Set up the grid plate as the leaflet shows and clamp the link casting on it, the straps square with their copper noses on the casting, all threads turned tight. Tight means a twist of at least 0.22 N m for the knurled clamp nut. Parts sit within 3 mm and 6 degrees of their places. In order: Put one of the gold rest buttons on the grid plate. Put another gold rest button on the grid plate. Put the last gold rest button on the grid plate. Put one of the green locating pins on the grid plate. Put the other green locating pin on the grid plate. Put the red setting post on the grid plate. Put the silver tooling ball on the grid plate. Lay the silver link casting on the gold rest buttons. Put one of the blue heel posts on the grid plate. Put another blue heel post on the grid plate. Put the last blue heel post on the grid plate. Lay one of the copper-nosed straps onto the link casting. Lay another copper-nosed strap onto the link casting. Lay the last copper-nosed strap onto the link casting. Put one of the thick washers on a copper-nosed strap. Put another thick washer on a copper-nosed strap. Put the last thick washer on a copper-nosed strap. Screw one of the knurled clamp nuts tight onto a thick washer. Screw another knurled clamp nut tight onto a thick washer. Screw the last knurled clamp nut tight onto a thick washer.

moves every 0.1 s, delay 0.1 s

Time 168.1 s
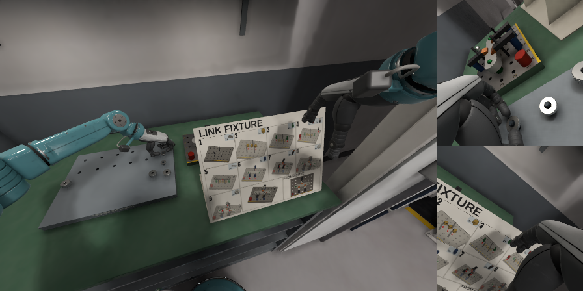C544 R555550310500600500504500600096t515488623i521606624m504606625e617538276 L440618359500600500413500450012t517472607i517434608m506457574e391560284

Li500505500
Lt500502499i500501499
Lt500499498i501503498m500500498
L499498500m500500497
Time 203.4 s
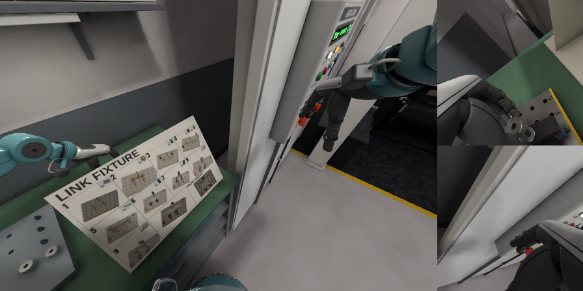C544 R555550315500600500504500600096t515488623i521606624m504606625e614542280 L398612335500600500456500410021t515472624i523436626m506437625e366553246

L500512500
L500508500
L500503500
hold
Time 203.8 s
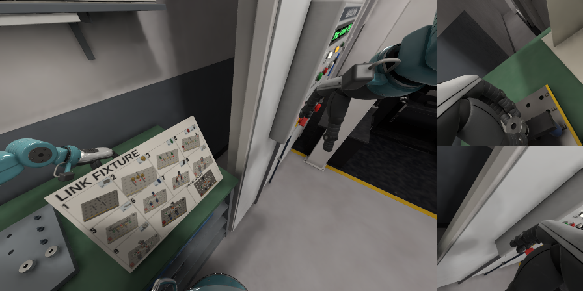C544 R555550315500600500504500600096t515488623i521606624m504606625e614542280 L398616335500600500456500410021t515472624i523436626m506437625e367555246

hold
L499500500499516500500
L499500500499532500500
L500500500500541500500
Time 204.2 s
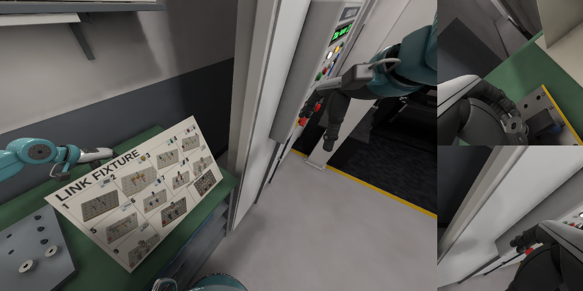C544 R555550315500600500504500600096t515488623i521606624m504606625e614542280 L398616335500600499437499422020t516472624i523436626m506437625e368558249

L500500500501544500500
L500500500500545500500
L500500500500545500500
L500500500500545501500
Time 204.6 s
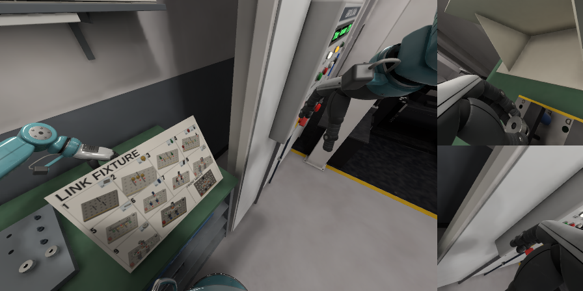C544 R555550315500600500504500600096t515488623i521606624m504606625e614542280 L398616335500600500405500468020t516472624i523436626m506437625e373565258

L500500500500544501500
L500500500500530501500t498491497
L500500500500513501500
hold
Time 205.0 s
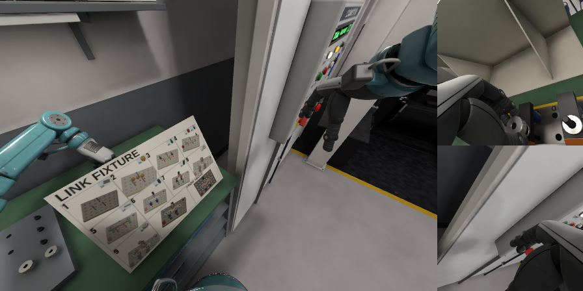C544 R555550315500600500504500600096t515488623i521606624m504606625e614542280 L398616335501600500402501519021t515472624i523436626m506437625e383567274

hold
L505499500t500491498i500504498m500504498
L510499499t500496499i500502499m500502499
L513499504500497500500t500499500i500499500m500499500
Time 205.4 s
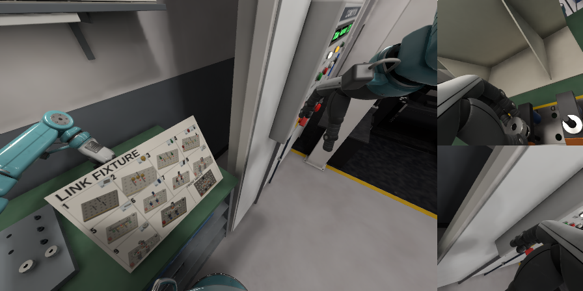C544 R555550315500600500504500600096t515488623i521606624m504606625e614542280 L399616335500600500402500519021t515474624i523438625m506438624e383567274

L514500509500495499500t500498499i500496501m500497501
L516500509500494499500t500496499i500496501m500496501e502500503
L516500505500493500500t500494499i500496501m500496501
L515500499500493500500t502494499i500494500m500494500
